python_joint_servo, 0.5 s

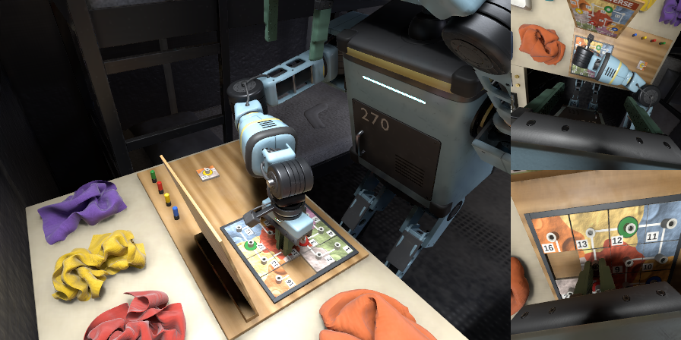R joints 98 5 -90 84 79 -88 73, 460 40 36, -1 -1 -100, 11 -99 0, 13. L joints 149 0 -82 58 121 -115 68, 432 -19 478, 0 0 -100, 0 -100 0, 110. Torso joints 455. Base. Camera 786 416 637, -43 -67 -61, -84 54 1
right.servo_j([1.719, 0.095, -1.569, 1.466, 1.374, -1.538, 1.268])
right.gripper.move(0.013)
left.servo_j([2.597, 0.001, -1.423, 1.012, 2.109, -2.012, 1.185])
left.gripper.move(0.110)
torso.move(0.455)
base.move(0.000, 0.000, 0.000)

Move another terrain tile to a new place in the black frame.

right.servo_j([1.717, 0.099, -1.569, 1.470, 1.372, -1.536, 1.268])
right.gripper.move(0.028)
